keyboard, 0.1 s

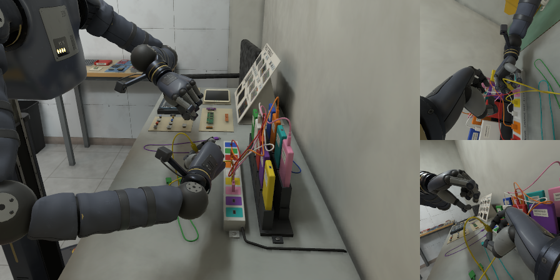R -36 389 739, -35 34 87, 74 -47 48, 1, tips 18 36 106, 18 59 107, 6 45 63, -10 42 56, -22 41 51. L -40 314 761, 55 83 -8, -37 34 87, 14, tips 17 -26 106, 17 -67 108, 7 -43 74, -10 -40 66, -21 -39 59. Base. Camera 1265, 0 44 90, 100 -1 0

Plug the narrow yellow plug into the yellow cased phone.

R> x1 L> a1 f2 s3
